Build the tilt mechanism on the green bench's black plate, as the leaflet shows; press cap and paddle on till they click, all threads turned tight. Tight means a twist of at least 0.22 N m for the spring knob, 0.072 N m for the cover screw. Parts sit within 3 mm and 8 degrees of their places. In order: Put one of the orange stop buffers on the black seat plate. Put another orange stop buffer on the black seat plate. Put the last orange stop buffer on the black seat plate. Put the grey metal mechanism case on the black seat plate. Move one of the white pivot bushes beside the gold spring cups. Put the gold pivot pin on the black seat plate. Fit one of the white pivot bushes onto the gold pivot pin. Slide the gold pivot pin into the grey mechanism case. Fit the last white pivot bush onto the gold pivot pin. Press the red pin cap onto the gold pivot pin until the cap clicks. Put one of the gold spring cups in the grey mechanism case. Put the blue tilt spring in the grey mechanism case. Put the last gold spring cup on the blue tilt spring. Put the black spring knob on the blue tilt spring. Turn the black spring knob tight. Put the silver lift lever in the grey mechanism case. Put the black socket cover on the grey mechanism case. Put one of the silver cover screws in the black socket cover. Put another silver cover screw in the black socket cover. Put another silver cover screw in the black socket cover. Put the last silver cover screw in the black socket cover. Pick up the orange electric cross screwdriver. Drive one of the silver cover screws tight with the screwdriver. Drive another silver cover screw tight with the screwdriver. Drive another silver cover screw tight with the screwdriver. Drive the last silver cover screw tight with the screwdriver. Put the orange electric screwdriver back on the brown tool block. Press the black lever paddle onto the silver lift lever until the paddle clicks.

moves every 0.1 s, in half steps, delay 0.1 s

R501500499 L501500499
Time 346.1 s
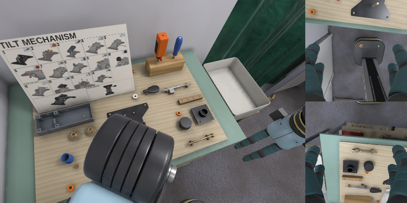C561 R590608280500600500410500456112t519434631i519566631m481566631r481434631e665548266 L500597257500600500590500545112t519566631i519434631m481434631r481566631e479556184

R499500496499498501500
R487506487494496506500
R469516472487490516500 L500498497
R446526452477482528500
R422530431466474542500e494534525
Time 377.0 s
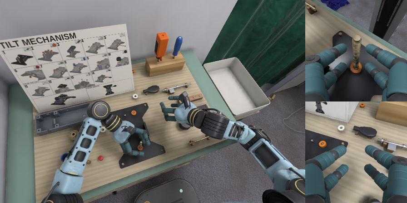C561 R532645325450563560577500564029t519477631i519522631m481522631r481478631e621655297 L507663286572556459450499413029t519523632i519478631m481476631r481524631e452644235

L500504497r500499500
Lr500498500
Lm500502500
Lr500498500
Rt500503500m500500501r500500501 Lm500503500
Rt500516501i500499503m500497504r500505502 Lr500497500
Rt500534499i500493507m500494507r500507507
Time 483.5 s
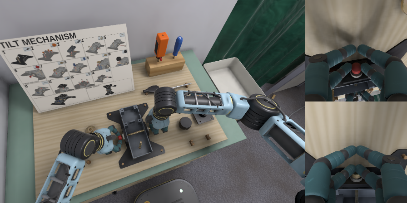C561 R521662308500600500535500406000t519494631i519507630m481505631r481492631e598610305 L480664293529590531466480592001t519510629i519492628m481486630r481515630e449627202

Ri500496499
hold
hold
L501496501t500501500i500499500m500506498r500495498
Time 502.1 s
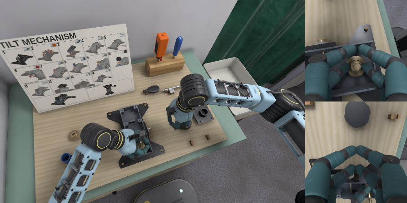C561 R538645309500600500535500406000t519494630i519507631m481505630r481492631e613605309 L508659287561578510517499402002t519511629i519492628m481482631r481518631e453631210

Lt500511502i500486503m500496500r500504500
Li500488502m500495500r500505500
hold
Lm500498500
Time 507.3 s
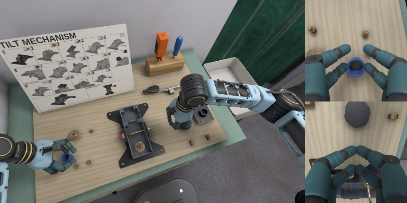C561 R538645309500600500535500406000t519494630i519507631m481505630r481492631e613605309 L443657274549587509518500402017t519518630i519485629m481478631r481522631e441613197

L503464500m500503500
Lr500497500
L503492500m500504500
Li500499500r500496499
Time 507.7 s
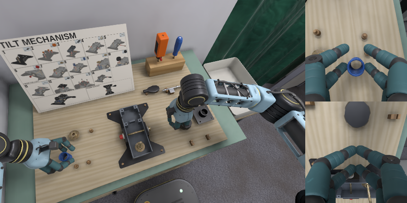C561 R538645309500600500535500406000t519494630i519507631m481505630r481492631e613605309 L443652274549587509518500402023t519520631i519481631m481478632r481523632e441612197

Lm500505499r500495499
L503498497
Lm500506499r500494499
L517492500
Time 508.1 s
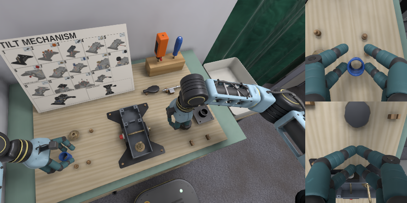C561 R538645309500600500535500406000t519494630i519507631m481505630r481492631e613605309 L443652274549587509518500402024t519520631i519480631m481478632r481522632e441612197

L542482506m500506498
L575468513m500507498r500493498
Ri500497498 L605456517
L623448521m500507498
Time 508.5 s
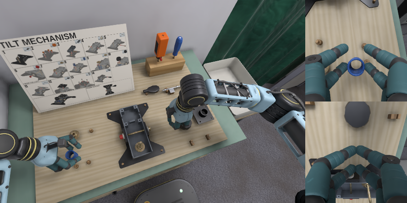C561 R538645309500600500535500406000t519494630i519507630m481505630r481492631e613605309 L454647276548587509518500402024t519520631i519480631m481478632r481522632e441613197

L633444523501500499500r500492498
Rm500496499 L636444523m500508497
Ri500497499 L637444524r500492497
L637444524r500491497
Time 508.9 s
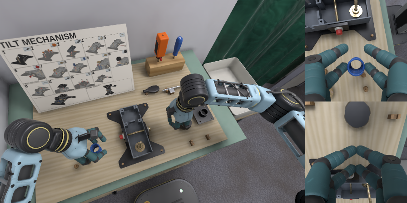C561 R538645309500600500535500406000t519494630i519507630m481505630r481492631e613605309 L477638281548587510518501402024t519520631i519480631m481478631r481522632e442616204

L637444524m500509497
L636444523501500496500r500491497
L633446523e528504593
L610468517m500510497r500490497e520494571
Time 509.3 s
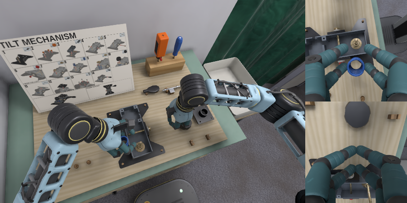C561 R538645309500600500535500406000t519494630i519507630m481505631r481492631e613605309 L500629286549587510518501402024t519520631i519480631m481478631r481522631e447619220

L572506510e511498534
L535528504501500499500
Lm500511497r500489497
L504510499
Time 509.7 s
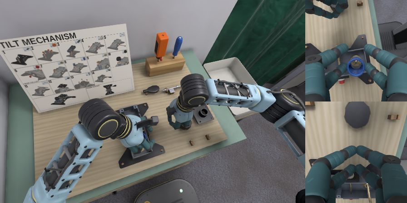C561 R538645309500600500535500406000t519494630i519507630m481505631r481492631e613605309 L509631287549587510518501402024t519520631i519480631m481478631r481522631e448619224

hold
hold
Lm500512497r500488497
L500502497
L499506499
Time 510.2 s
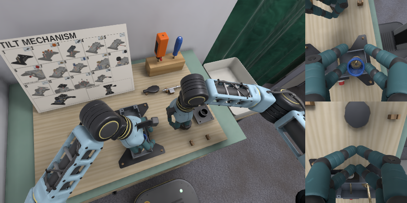C561 R538645309500600500535500406000t519494630i519507630m481505631r481492631e613605309 L509631287549586510518501402024t519520631i519480631m481478631r481521631e448619223

L499512499m500513497
L499516499m500513496r500487496
L499518499
Ri500496498 L501518499m500513496
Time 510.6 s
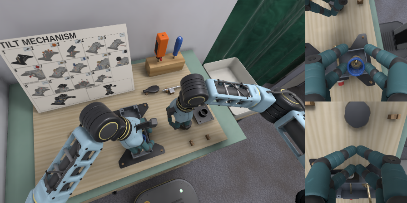C561 R538645309500600500535500406000t519494630i519507630m481505631r481492631e613605309 L508634287549586510518501402024t519520631i519480631m481479632r481521631e448620222

L501526499m500514496
L501540499r500486496
Ri500496499 L501554499
L501562499m500514495r500486495
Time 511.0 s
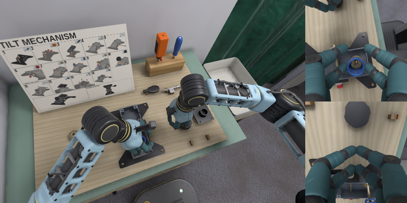C561 R538645309500600500535500406000t519494630i519507630m481505631r481492631e613605309 L509641287549586510518501402024t519520631i519480631m481479632r481521631e448622219

L501562499
L501560499m500515495r500485495
L501548499
Rm500497498
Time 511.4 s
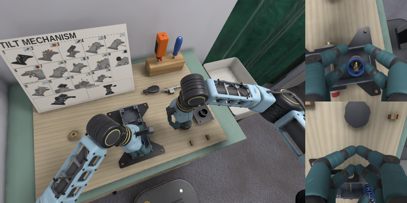C561 R538645309500600500535500406000t519494630i519507630m481505631r481492631e613605309 L509651287550586510518501402024t519520631i519480631m481479632r481521631e449625216

L500510497t500509500i500492500m500506496r500494496
Lm500505496r500496496
Li500493500m500504497r500497497
Lm500503498r500498498
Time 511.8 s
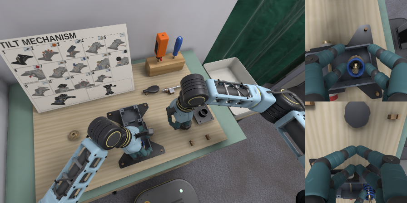C561 R538645309500600500535500406000t519494630i519507630m481505630r481492631e613605309 L508653287549586510518501402039t519528631i519473631m481478630r481522629e449625215

Lm500501499r500499499
Lm500500499r500499500
Lm500499500r500500501
Ri500497498 Lm500498500r500501501
Lm500498501r500502501
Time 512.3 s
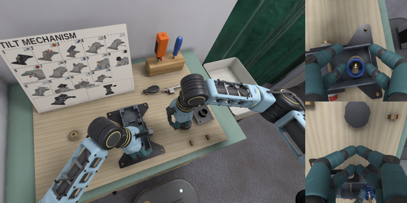C561 R538645309500600500535500406000t519494630i519507630m481505630r481492631e613605309 L508653287549586510518501402041t519529631i519472631m481476629r481523630e449625215

Lm500497501r500504501
Ri500497499 Lm500496502r500504501
Lr500504501
L503486500
L503462500
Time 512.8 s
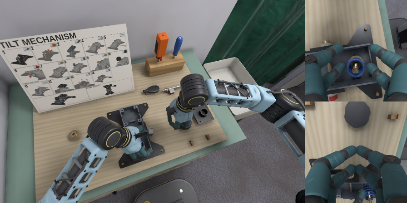C561 R538645309500600500535500406000t519494630i519507630m481505630r481492631e613605309 L508653287549586510518501402041t519529631i519472631m481472631r481527631e449625215

L501440499
L501426499
L494428500t500495500i500505500m500505500r500495500
Rm500496499 L480438503500502497500
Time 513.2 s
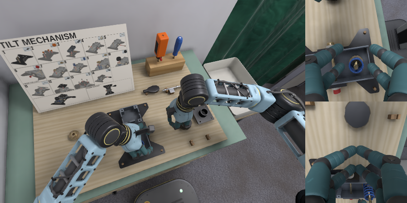C561 R538645309500600500535500406000t519494630i519507630m481505630r481492631e613605309 L508642287549586511518502402041t519529631i519472631m481472631r481528631e448622219

L450464507500500494500t500495500i500505500r500495500
L415496511501500490500i500505499m500505499r500495499
L388520515501500487500t500493498i500512497m500512497r500488497
L373532517501500487500t500499500i500501500m500501500r500499500
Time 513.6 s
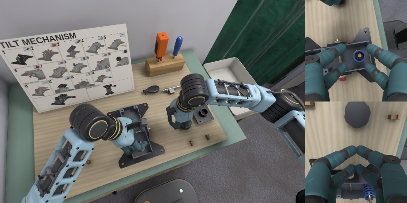C561 R538645309500600500535500406000t519494630i519507630m481505631r481492631e613605309 L498637289553584511518501402029t519523631i519478631m481478631r481522631e445619215

L368536518501500487500i500497501m500497501r500503501
L367536520501500487500t500503501
L366536521504500487500
L366536521503500489500
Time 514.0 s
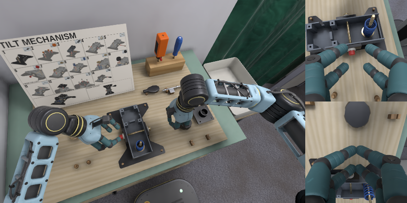C561 R538645309500600500535500406000t519494630i519507630m481505631r481492631e613605309 L472644293562578511518500402029t519523631i519478631m481478631r481522631e444618212

L368536518503500489500
L374536518503500489500
L390532517501500490500
L412526514501500493500
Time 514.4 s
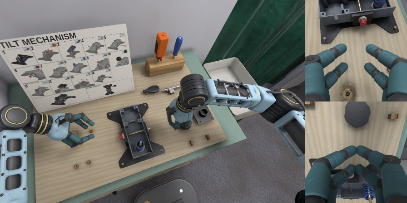C561 R538645309500600500535500406000t519494630i519507630m481505631r481492631e613605309 L452649296567573513518501402029t519523631i519477631m481477631r481523631e445616220

Ri500496498 L443516508500500497500
L472508503
hold
Ri500496499m500497498
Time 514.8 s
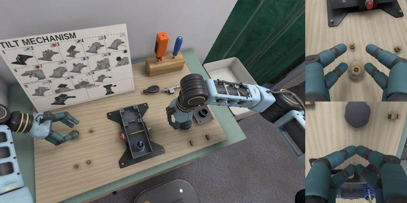C561 R538645309500600500535500406000t519494630i519507630m481505631r481492631e613605309 L441652297570570513518500402029t519523631i519477631m481477631r481523631e446614227

hold
hold
L503498500500500500500
L504500499
L503516497
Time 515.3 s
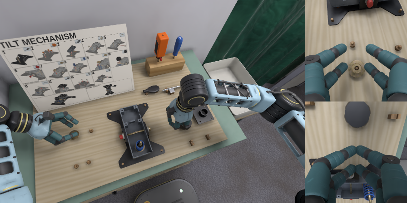C561 R538645309500600500535500406000t519494630i519507630m481505630r481492631e613605309 L441652297569571513518500402029t519523631i519477631m481477631r481523631e446614227

L501534496
L501544496
L501540496
L503526497
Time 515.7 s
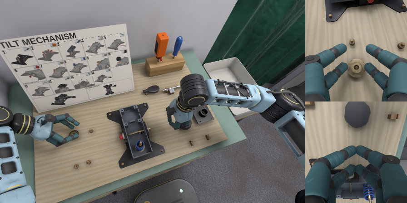C561 R538645309500600500535500406000t519494630i519507630m481505630r481492631e613605309 L441659297570571513518500402029t519523631i519477631m481477631r481523631e448615228

hold
Ri500497498
hold
Lt500495500i500506500m500506500r500495500
Ri500497499
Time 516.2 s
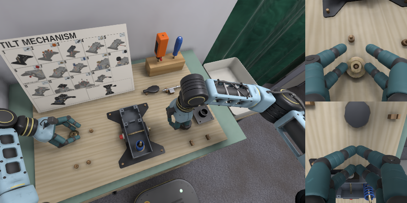C561 R538645309500600500535500406000t519494630i519507630m481505630r481492631e613605309 L441661297570571513518500402029t519523631i519477631m481477631r481523631e448616228

Lt500495500i500506500m500506500r500495500
Li500502500m500502500
Lt500497499i500506498m500506498r500494498
Rm500496499 Lt500494498i500510496m500511496r500489496
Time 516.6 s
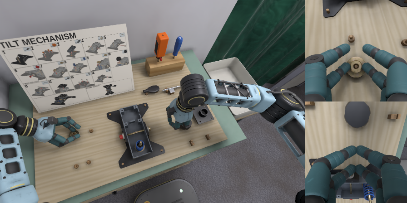C561 R538645309500600500535500406000t519494630i519507630m481505630r481492631e613605309 L441661297570571513518500402018t519517631i519483631m481482632r481519631e448615228

Li500510496m500512496r500489496
hold
hold
hold
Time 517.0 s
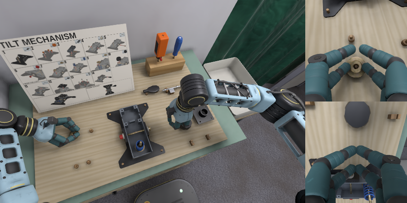C561 R538645309500600500535500406000t519494630i519507630m481505631r481492631e613605309 L441661297570571513518500402003t519512629i519493628m481482631r481518631e448615228

L503488497
L503466497
L504458499
L504468499
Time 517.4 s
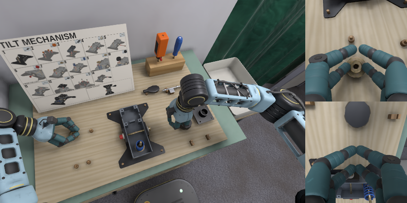C561 R538645309500600500535500406000t519494630i519507630m481505631r481492631e613605309 L441658297569571513518500402002t519512629i519493627m481482631r481518631e447615227

hold
hold
hold
hold
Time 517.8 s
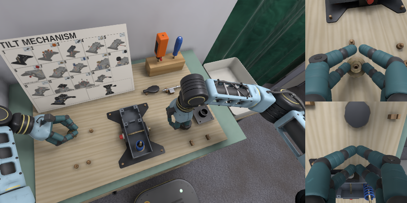C561 R538645309500600500535500406000t519494630i519507630m481505631r481492631e613605309 L441655297570571513518500402002t519512629i519493627m481482631r481518631e447614227

hold
hold
Ri500496498 L504498499
Rm500497498
hold
Ri500496499
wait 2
R507490510486502520500t500500499i500499499m500499499r500501499 L513472499506506500500
R510480521470504541500t500492501i500508501m500508501r500493500 L528450500517514500500
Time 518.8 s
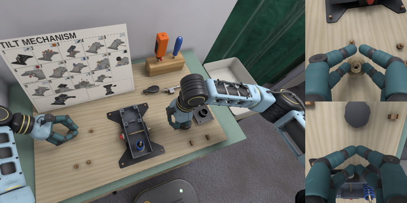C561 R538645309497600498535499406000t519493630i519507630m481506630r481492631e614605309 L442654297570571513517501401002t519512629i519493627m481482631r481518631e447615227

R517472534453506564500t500483501i500517501m500517501r500485501 L559450506540532500500
R521466541443506576500t500482501i500519501m500519501r500483501 L588468511559548500500
R523464545439506583500i500513500r500488500 L603484513574558500500
R520464548436508586500t500495500m500507500 L607488514579560500500e511536472
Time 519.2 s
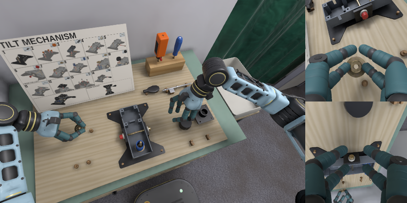C561 R539639315458585468535483408032t519475631i519524631m481523631r481477631e631612304 L454648299573567516493531405002t519511629i519493627m481482631r481518631e447619221

R514468545435508585500 L609490513583558502500
R506474537438506579500e510556465 L609490513583558502500
R486490511456504558500t500501500i500499500 L609490513585556503500
R469506489476502532500i500499500r500501500 L607490514586554504500
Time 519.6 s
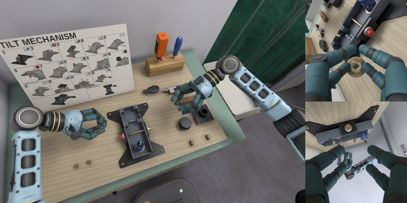C561 R540633321426542447543469416035t519474631i519526631m481525631r481475631e635621298 L473646302578559521463570439002t519511629i519493627m481482631r481518631e450625217

R469510480m500499500 L607490514586550507500
Rt500501500i500499500 L609490513588550509500
L610490514589548510500
L610490514590546509500
